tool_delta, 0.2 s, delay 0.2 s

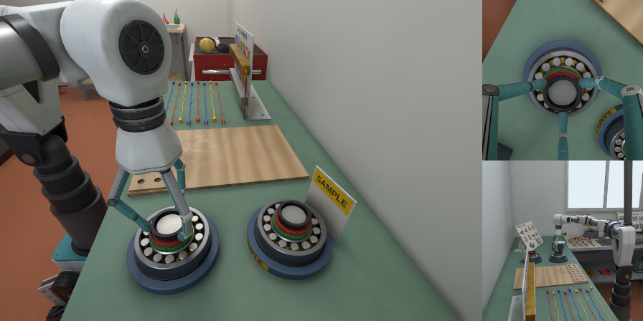R -119 335 252, 1 100 0, 96 -1 28, 58, tips 0 -35 199, 31 17 199, -30 19 199. Base. Camera 1270, 2 60 80, 100 -3 0

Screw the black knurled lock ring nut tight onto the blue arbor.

R499500500500500621485t500516497i480488495m519485495 B500500500
